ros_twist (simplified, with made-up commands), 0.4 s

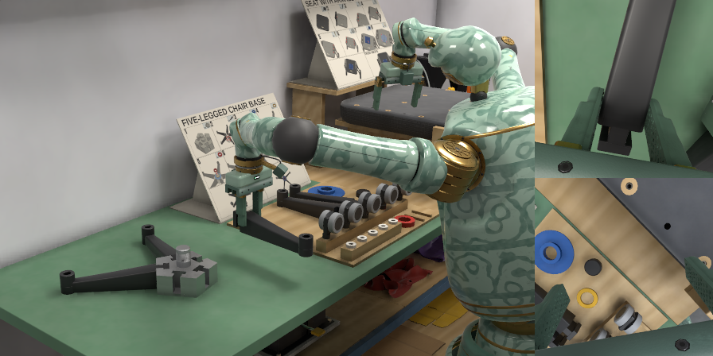R 477 -330 273, 18 -14 -97, -64 -77 0, 110. L 576 269 103, 0 -1 -100, 19 98 -1, 39. Base. Camera -338 1619 758, 51 -80 -32, -84 -54 0

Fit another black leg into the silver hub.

right_twist: {linear: {x: 0.000, y: 0.000, z: 0.000}, angular: {x: 0.00, y: 0.00, z: 0.00}}
right_gripper: {position: 0.110}
left_twist: {linear: {x: 0.040, y: 0.155, z: -0.003}, angular: {x: -0.02, y: 0.01, z: 1.98}}
left_gripper: {position: 0.000}
cmd_vel: {linear: {x: 0.000, y: 0.000}, angular: {z: 0.000}}
